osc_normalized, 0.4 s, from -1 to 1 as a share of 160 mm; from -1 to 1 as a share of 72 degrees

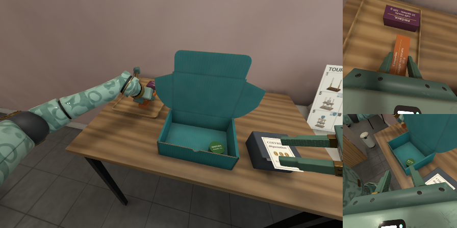R 425 -183 196, 28 78 -56, 94 -34 0, 50. L 722 269 57, 69 -4 -73, -6 -100 0, 39. Base. Head 14 42. Camera 204 20 454, 72 18 -67, 24 -97 0

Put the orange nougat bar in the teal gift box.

[0.000, 0.000, 0.000, 0.000, 0.000, 0.000, 0.09, -0.518, 0.099, 0.276, 0.013, 0.051, -0.204, 0.34, 0.000, 0.000, 0.000, 0.000, 0.000]
